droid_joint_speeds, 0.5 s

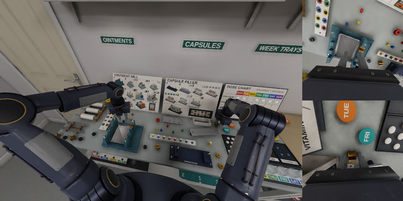R joints 11 54 -18 61 -5 58 62, 587 -403 19, 1 0 -100, -99 -16 0, 32. L joints 47 22 58 107 -41 70 42, 412 260 173, 0 0 -100, 26 -97 0, 30. Torso joints 588. Base. Camera 55 15 706, 71 13 -69, 18 -98 0

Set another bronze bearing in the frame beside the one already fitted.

[0.00, 0.00, 0.00, 0.00, 0.00, 0.01, 0.00, 1.00, 0.00, 0.00, 0.00, 0.00, 0.00, 0.00, 0.00, 0.73, 0.000, 0.000, 0.000, 0.000]
